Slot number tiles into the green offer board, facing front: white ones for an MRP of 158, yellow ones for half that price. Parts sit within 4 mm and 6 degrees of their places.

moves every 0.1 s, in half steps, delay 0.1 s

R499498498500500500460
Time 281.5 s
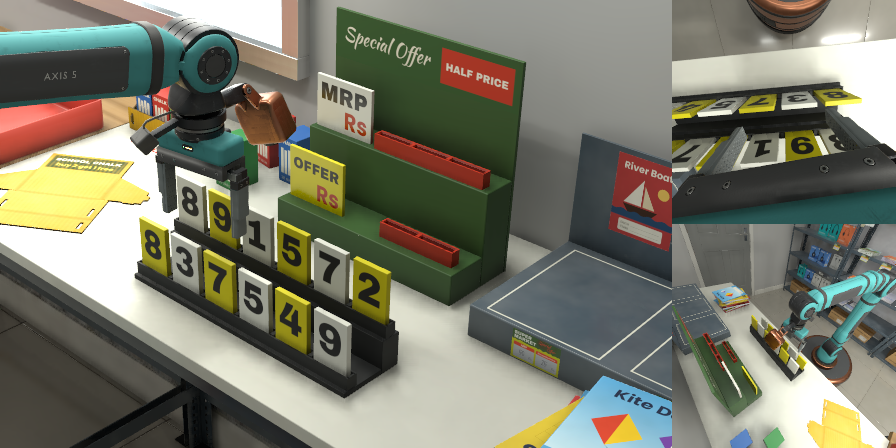C528 R458676580500600500418500557110

R500494500500510500460
R503488501500524500460
R506482501500538500460
R508478502500546500461
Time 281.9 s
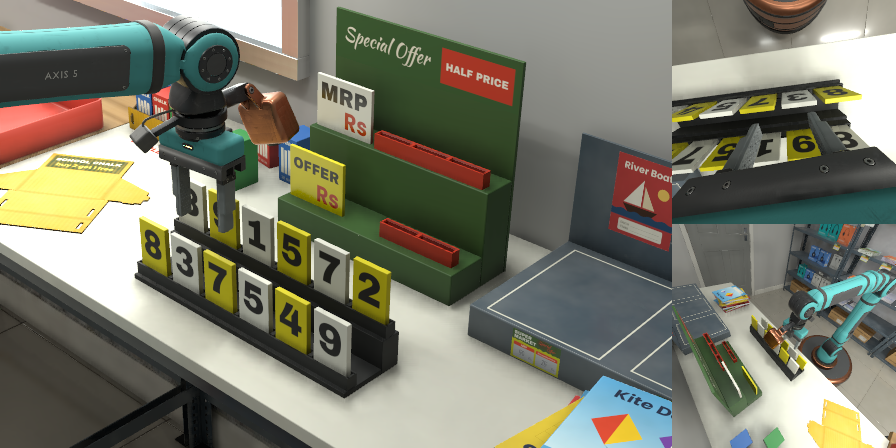C528 R459675580500600500422500562056

R510476501500548500500
R510476501500550500500
R510476501502550499500
R511476502502550499500
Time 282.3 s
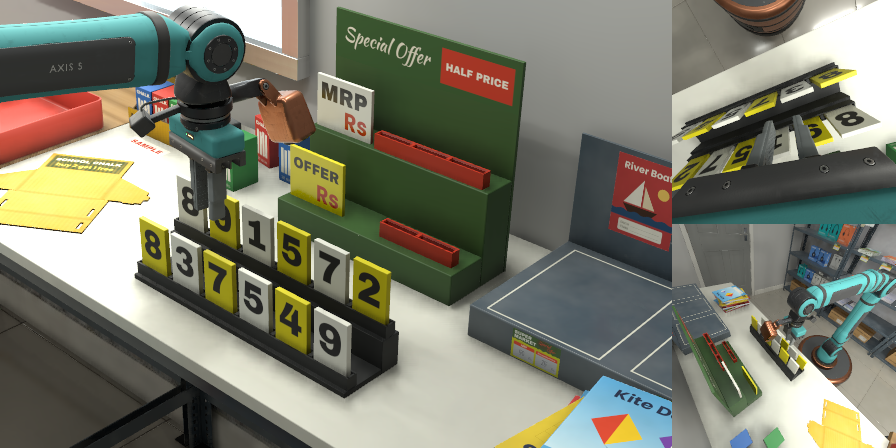C528 R461672580500600500440500580026

R511478502500550500500
R511478502500550500500
R511478502500550500500
R511478502500550500500
